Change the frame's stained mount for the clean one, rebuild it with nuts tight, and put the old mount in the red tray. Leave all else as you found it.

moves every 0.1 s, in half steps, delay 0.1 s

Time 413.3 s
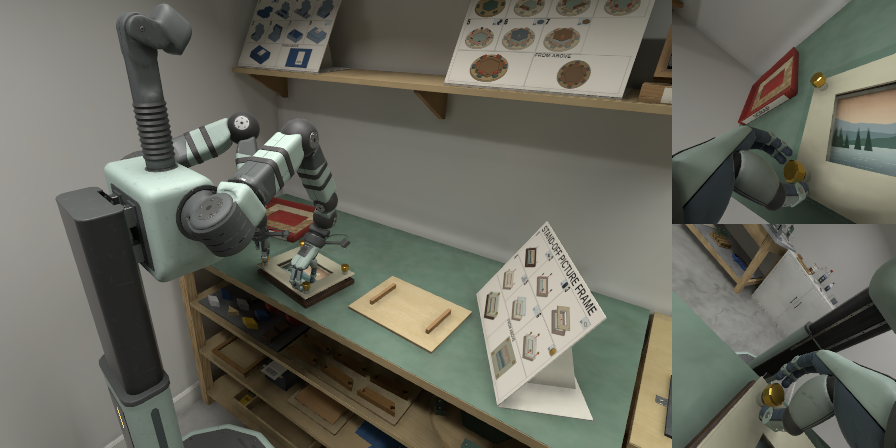C526 R475671504500600500431500428036t512515604i520564605m505563605r492534555e475560494 L439670546500600500512500401036t513485604i520437605m505437605r492466555e433565539

L497500500
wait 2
Rt500501501i500498500m500499501 Lt500499500i500501500m500501500
Rt500504501i500495500m500496501 Lt500495500i500505500m500504500
R500500500t500505500i500495500m500495500
Rt500505500i500495500m500494500 Li500505500m500504500
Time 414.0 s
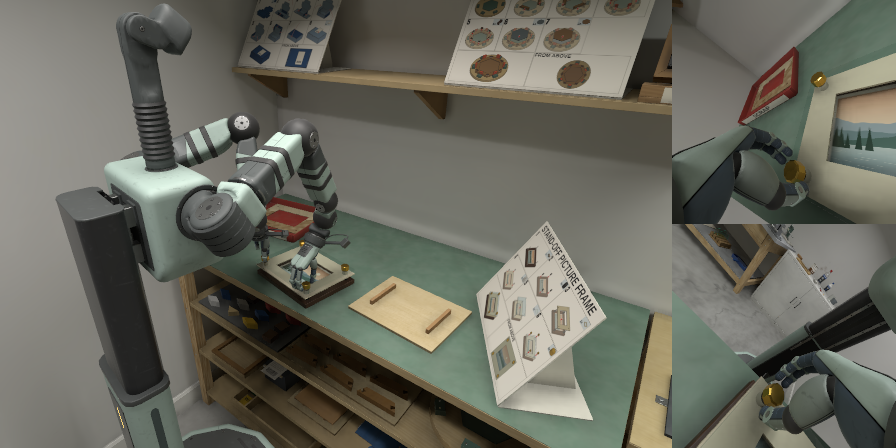C526 R475671504500600500431500428031t513517605i520560605m505561606r492534555e476561494 L439670546500600500512500401031t513482604i520439605m505439605r492466555e433565539

Rt500505500i500495500m500494500 Lt499497500i500504500m500504500
Rt500504500i500496500m500496500 Lt499497500i500504500m500504500
R497498500i500498499 L499498499t500501500i500499500m500499500
Rt501508498i500497499m500496498r500500499 Lt500496499i500501499m500500499
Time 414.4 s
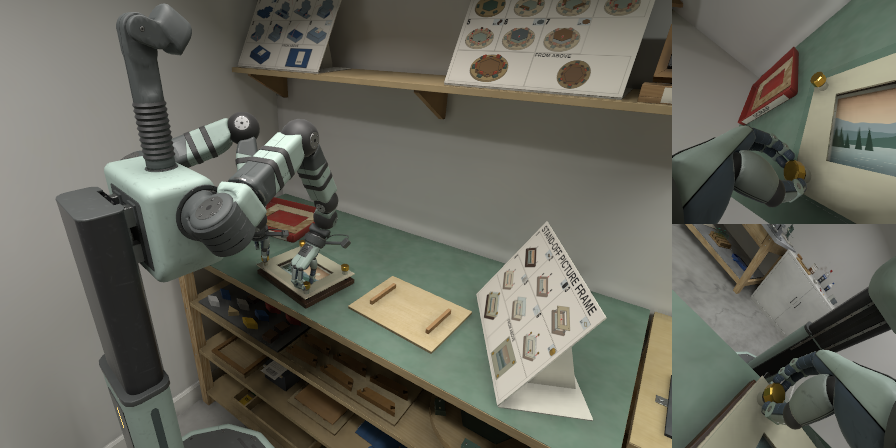C526 R475671504500600500431500428021t513521605i520555605m505555606r492534555e476561494 L439670546500600500512500401025t513480604i520444605m505443605r492466555e433565539

Rt501514496i499494498m500494497r500500497 Lt501489498i499504499m500503499r500500498
Rt501516495i499493498m500493497 Lt502481495i499509498m500509498
Rt501516495i499491498m499492497 Lr500500497
Rr500500498 Lt502482495i499508498m500508498
Rt502516495m500492497r500500498 Lr500500498
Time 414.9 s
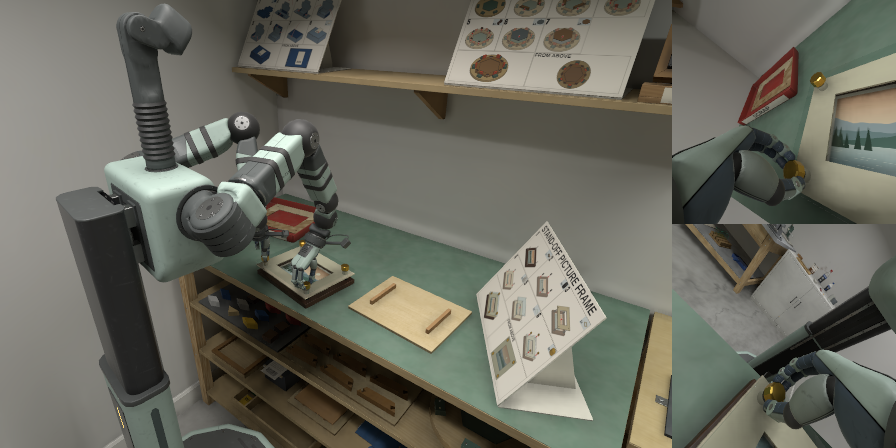C526 R476671505500600500431500428018t513523604i520554605m505554605r492534552e476561494 L439670546500600500512500401019t513478604i520446605m505445605r492466552e433565539

Rr500500498 L499500499m500507497r500500498
Lr500500498
Rt501515496m499493498r500500498
R500498500 L498500496r500500498
Rt501513496i499494498m500494498r500501498
R500498500500504500500t501510497i499495498m500496498 L499500499500504500500
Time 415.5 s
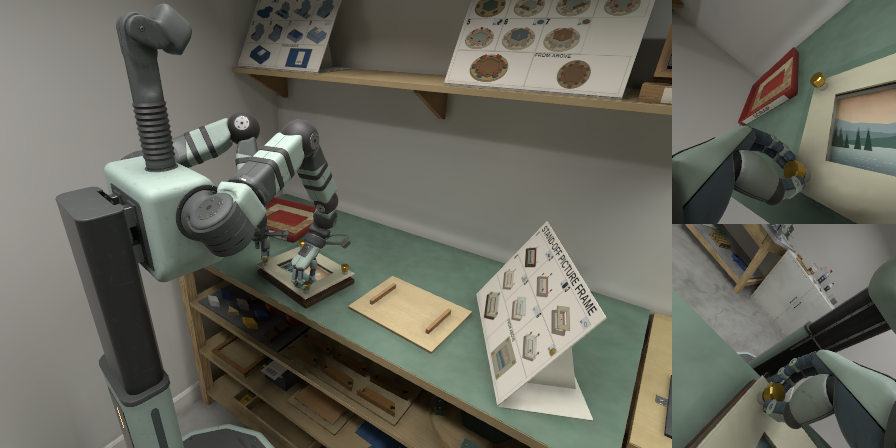C526 R476671505500600500430500428018t513523604i520555605m505554605r492534549e476561494 L439670545500600500512500401019t513477604i520446605m505445605r492466549e433565538

R499498501501540499500t501508498i499496499r500501499 L499500499500540500500r500499499e496498507
R499498499501582499500i499495499r500501499 L500500500500582500500
R499498499501602501500t501511497i498493498m500494498e602502412 L501500499500602500500
R499498499501602501500t501514496i498492498m500493498r500501499 L501500499500602500500
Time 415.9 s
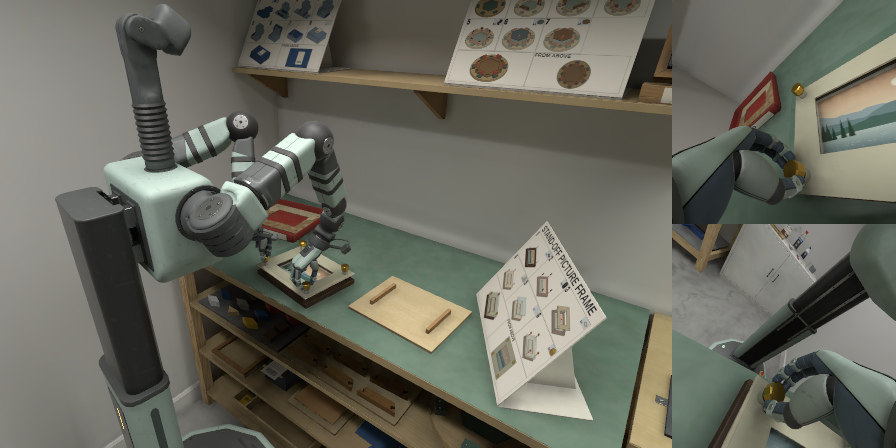C526 R476671505500600500405500470019t512523604i520555605m505554605r492535548e490561482 L439670545500600500463500407019t514477604i520446605m505445604r492465548e431563541

R497496500500584500500 L500502500500584500500r500499499
R497496503499560501500 L499502501500562500500e452488568
R497498503500548500500t502513496i499493498m500494497 L499502501500548500500e448482564
R499498501500544500500t502511497i499494498m500495498 L499502501500544500500t500483494e437482570
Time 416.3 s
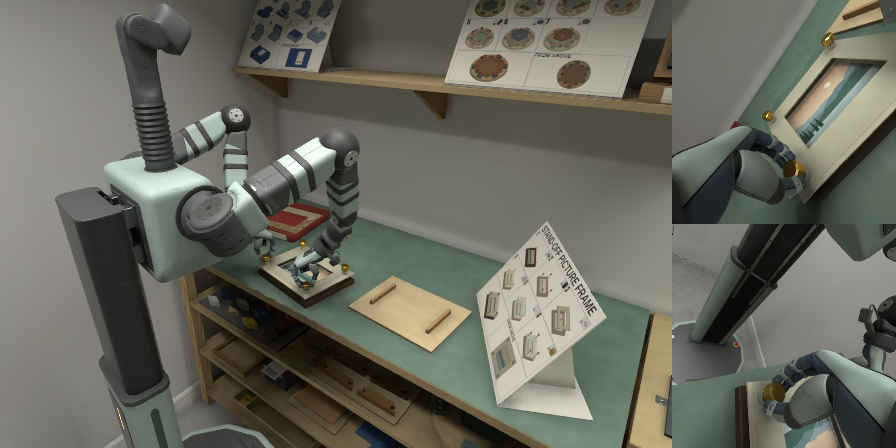C526 R475671505500600500402500521018t512523604i520554605m505553605r492536547e500561470 L439670545499600500422500437019t514477605i520446605m505446604r492464547e422560553

R497496500501544501500t501510497m500496498 L499502501499544501500e426486573
R497496500501546501500i499495499 L499502501499546501500e421492569
R499496501500546500500 L499502501499546499500e421504566
R499496501500544500500t502512497i499494498 L499500501499546499500t498482495r500499500
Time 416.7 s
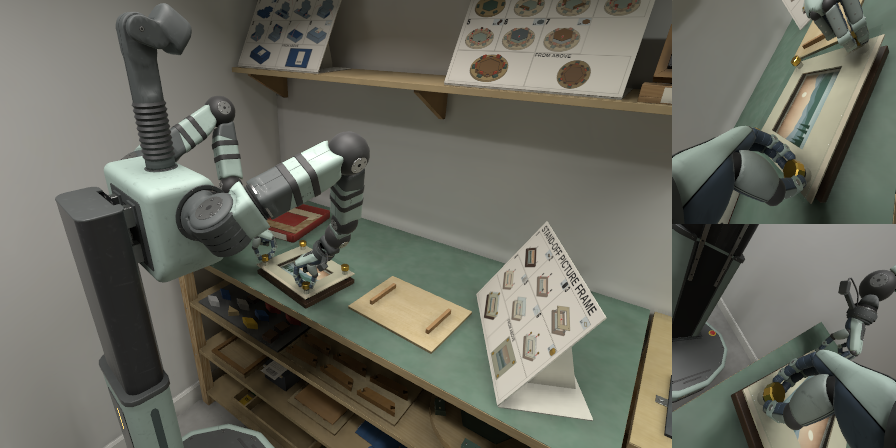C526 R476671505500600500417500556019t512523604i520555606m505554605r492536547e504561462 L439670545500600501405500470019t514477604i520446605m505446604r492464547e407558567

R497498500501544499500i499493498m500495498 L499502501499546499500
R497498500501554499500 L499502501499556501500
R499498501500576500500t502513497 L499502501499578501500
R499498501500596500500m500495498 L500502503497596500500e458504518
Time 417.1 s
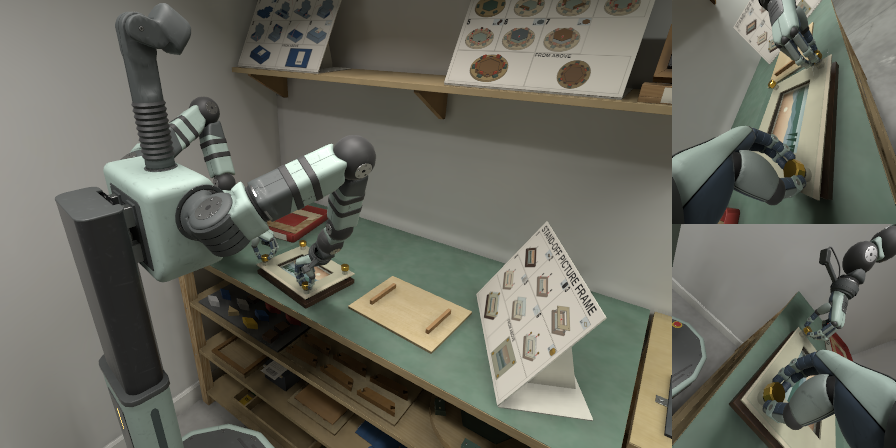C526 R476671505500600500446500584018t513523604i520554605m505554605r492536547e507562455 L440670545499600501400499510019t514477604i520446605m505446604r492463547e394560575

R499498501500604500500 L500502503497606500500
R499498501500598500500t502512496i499495498e498510520 L500502503499602501500
R499498501500576500500t502512497m500496499 L500502503499578501500
R497498500500556500500t502511498i499496499e483498547 L500502503499556501500
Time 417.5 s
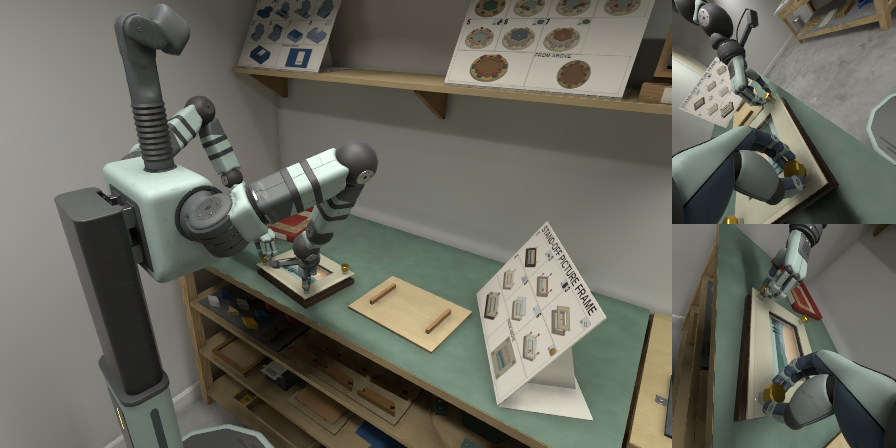C526 R476671504500600499512501599019t512522604i520554605m506553605r492536547e507564458 L440670545500600500430500571019t514477604i520446605m505446604r492463547e395559574

R497498500500546500500t502513497i499495499m499496498 L500500503500548500500
R497498500500544500500m499495498 L499500501500546500500
R497500500499544499500t503512497m500496498 L499502501499546501500t497483494m500506498
R497500500499544499500t503510498i499495499 L501502501499544501500
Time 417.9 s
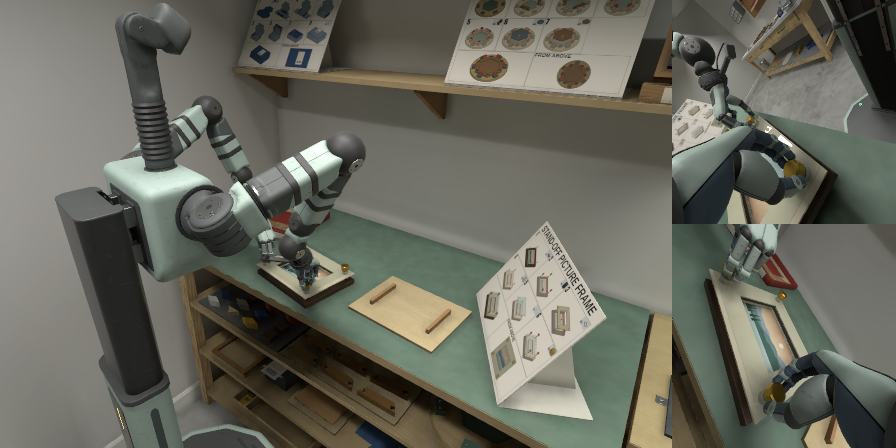C526 R475671504499600500548501588018t511523604i520554605m505554605r492536547e498561473 L439670545500600500462500593019t514477604i520446605m505445604r492463547e401559571

R497500500499542499500t503508498i500496499m500497499e409496599 L501500501500542500500
R497500500500542497500e427514577 L500500500500542500500
R500500500500544497500t504507499m500497499e445524558 L501500499500544500500
R500500500499550499500t504506499i499497499r500500501e449524548 L501500499500550503500
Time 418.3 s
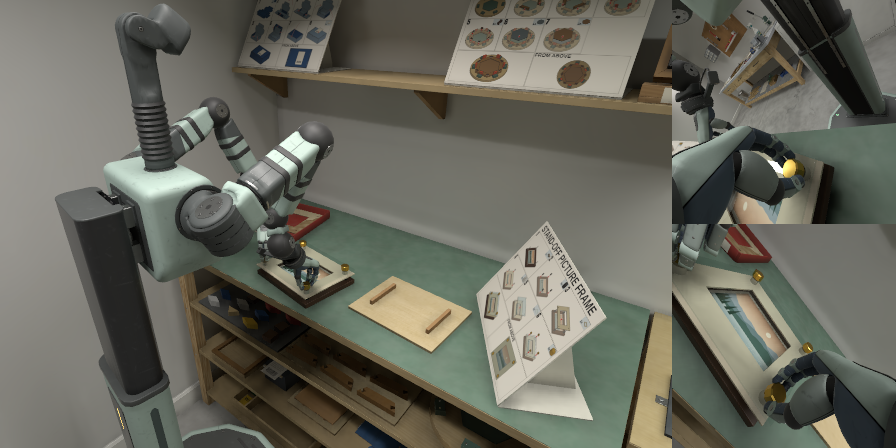C526 R475671504499600500570501571019t511523604i520554605m505555606r492536547e482562490 L439670545501600500489500599019t513476604i520445605m505444604r492463547e408560567

R499500499499568499500 L501500499500568503500
R499500499500586497500 L501500499501586501500
R499500499500598497500t504508498i499496499 L501500499500598500500
R499500499499600499500t504509498m500496499e486514512 L501500499500600503500
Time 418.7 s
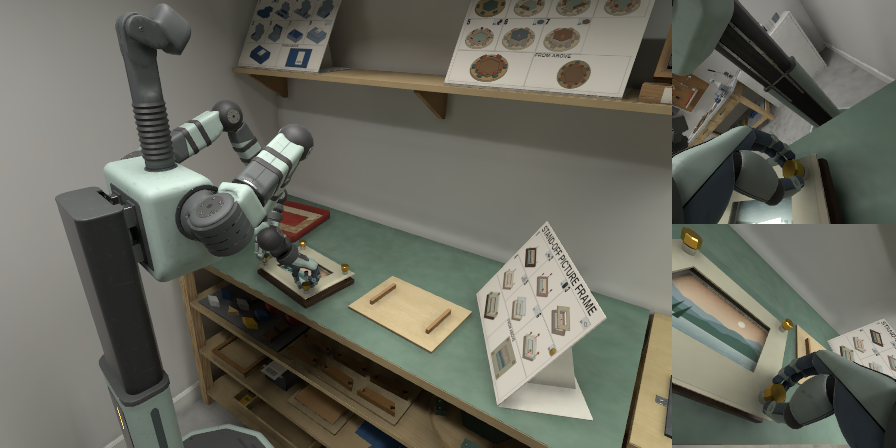C526 R475671505500600501599500510019t512523604i520555605m505555606r492536548e470565498 L439670546501600500555500584019t512476604i520445605m505444605r492463547e422560554

R499498499499568499500t504510497i499495498m500495498 L503500497500568503500t500485495i499509497m500509497
R499498499499528499500t503511497i499494498m500494498r500500499
Ri499493498 L500500497500506500500
Rt503515496i499492498m500493497
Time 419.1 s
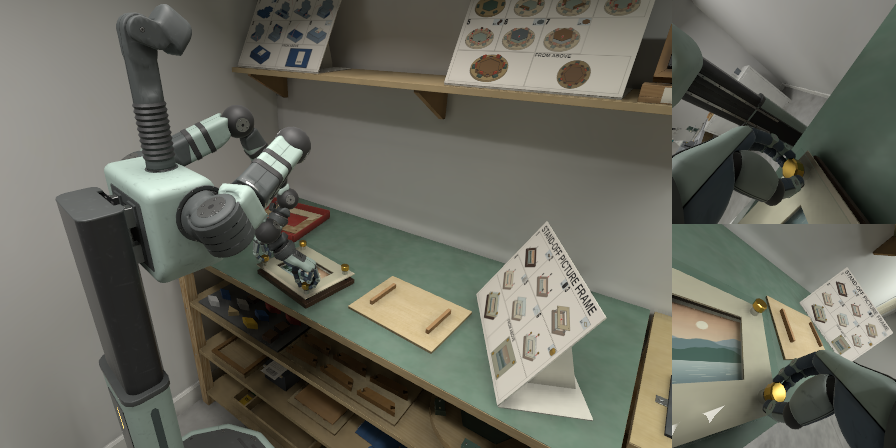C526 R475671504500600500599500489019t513523604i519555605m505554605r492536547e470566499 L439670546500600500571500570019t512476604i521446605m505444605r492463547e428561545

R499498499500500500500i499491498m500492497
Rt502512497i499493498m500494498 Lt500488496i498507498m500507498
Rt501504499i500497499m500498499 Lt500495499i499503499m500503499
R497498500t500499500i500501500m500501500 L500498500t500501500i500499500m500499500
hold
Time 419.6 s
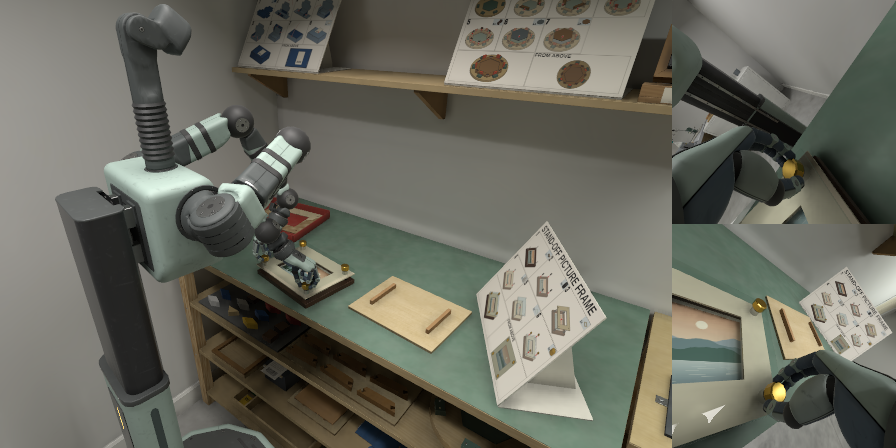C526 R475671504500600500599500489020t513523604i520556605m505556606r492536547e470566499 L439670546500600500571500570021t512477604i521445605m505443605r492463547e428561545

R499498499500494500500t500499500i499501500m500501500 L500498500501494501500t500501500m500499500
R499498499500458500500t500499500 L499500499501458501500i500499500
R499498499500420500500t500497500i500502500m500502500 L497500500501418499500t500503500i500498500m500498500
R497498500500406500500t500493500i500506500m500507500r500499502 L497500500501404499500t500506500i500494500m500494500r500501502
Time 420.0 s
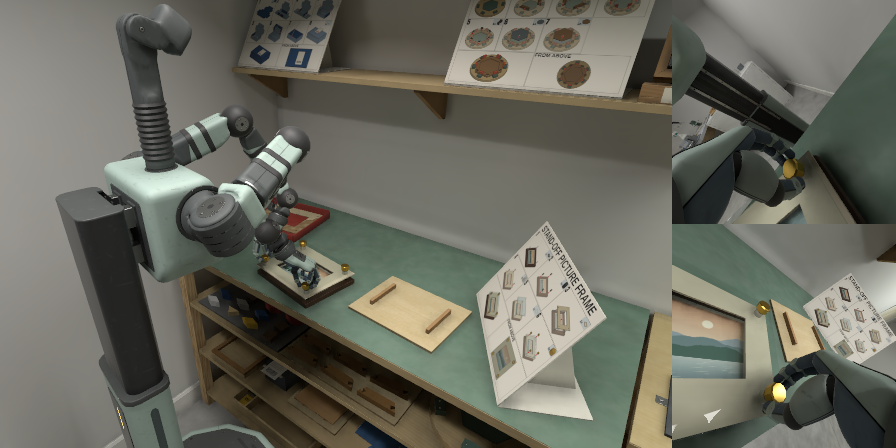C526 R475671504500600500599500510023t513521604i519557605m505557606r492536547e470565498 L440670546500600500555500584023t512478604i521443605m505442605r492463547e422561554

R497498500500408500500t500493500i500506500m500508499r500498505e550494473 L497498500500408500500t500506500i499493500m500494500r500501504e422500580
R498500496500420500500t500496500i500504500m500505499r500498505 L497498497499422499500i499495500r500501504
R503500494500438500500r500499505e571492448 L500498497499440499500i499498500m500499500r500501505
R503500494501452499500r500500504e566484444 L501498496500454500500r500501504
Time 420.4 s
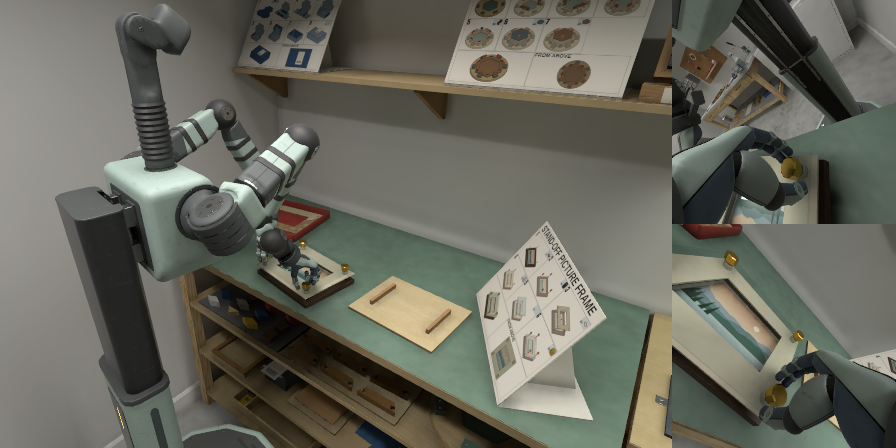C526 R475671505500600499574501567036t512515604i519563606m505564605r492534552e482563491 L439670546500600500494500600035t512484604i520436605m505436605r492465551e408560567

R498500496500458500500r500500503e567482434 L500498497500458500500m500501500r500501503
R497498497500458500500e571484422 L497498497501458499500t500501500r500501502
R499498499500456500500e570490415 L497500497501458499500
R499498499501454501500e561498415 L499500499500456500500
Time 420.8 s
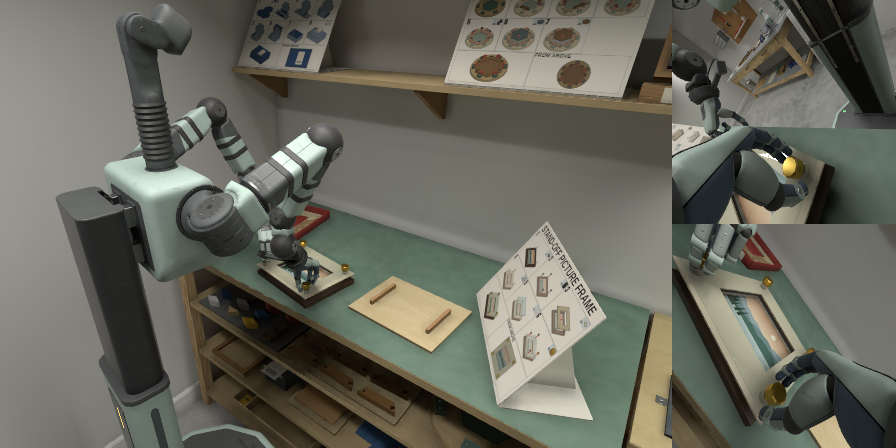C526 R475671504500600499549500587036t512515604i519563606m505564605r492534555e495560476 L439670546500600500462500593036t512484604i520436605m505436605r492466555e401560572

R497498500501454501500 L499498499500454500500
R499496501500452500500 L500498497500454500500
R497498500500452500500 L499498499501456499500
R499498499501436501500 L499500499501440499500
